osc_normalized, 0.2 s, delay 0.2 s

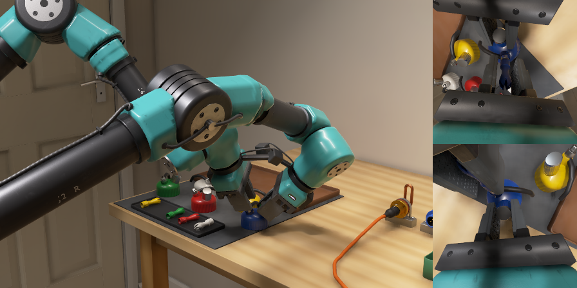R 741 -57 899, -33 60 -73, 71 67 23, 21. L 691 -37 923, 47 9 -88, -70 -57 -44, 24. Camera -9 -993 1366, 53 81 -26, 83 -55 -1

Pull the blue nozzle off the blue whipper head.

[0.000, 0.000, 0.000, 0.000, 0.000, 0.000, 1.00, 0.003, -0.001, 0.001, 0.004, -0.001, 0.006, 0.97]
